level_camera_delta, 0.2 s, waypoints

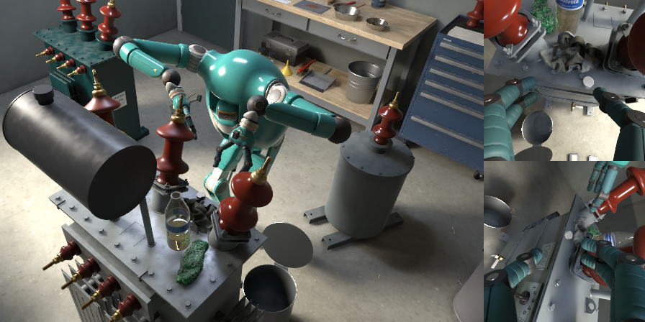R -129 913 1211, 40 51 -76, -14 -79 -60, 51, tips 0 -38 146, 12 30 147, -12 30 147. L 9 917 1024, -38 75 -55, -84 -2 55, 75, tips 0 48 146, 12 -44 147, -12 -44 147. Camera 1996, 4 65 76, 100 -6 0

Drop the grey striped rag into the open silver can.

R510528467498514478491t500503499i500495499m500495499 L469529471492495502495t500495500i500503500m500503500
